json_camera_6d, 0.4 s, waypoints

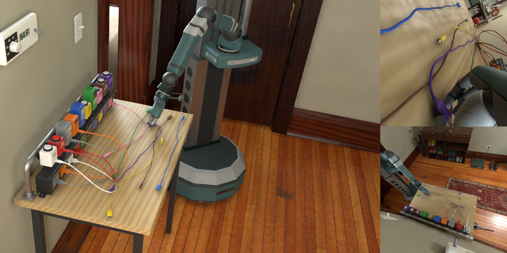R -188 -7 2188, -42 73 55, -19 52 -83, 5, tips 18 32 107, 18 61 108, 6 43 72. Base. Camera 1216, 11 -83 -55
{"arm": {"position": [-0.188, -0.007, 2.188], "rotation": [0.887, 0.455, 0.076, -0.193, 0.516, -0.834], "gripper": 0.005, "thumb": [0.018, 0.032, 0.107], "index": [0.018, 0.061, 0.108], "middle": [0.006, 0.043, 0.072]}, "base": [0.000, 0.000, 0.000]}

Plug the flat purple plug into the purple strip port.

{"arm": {"position": [-0.191, -0.007, 2.187], "rotation": [0.723, 0.534, 0.439, 0.096, 0.551, -0.829], "gripper": 0.003, "thumb": [0.017, 0.032, 0.106], "index": [0.018, 0.058, 0.107], "middle": [0.006, 0.044, 0.072]}, "base": [0.000, 0.000, 0.000]}
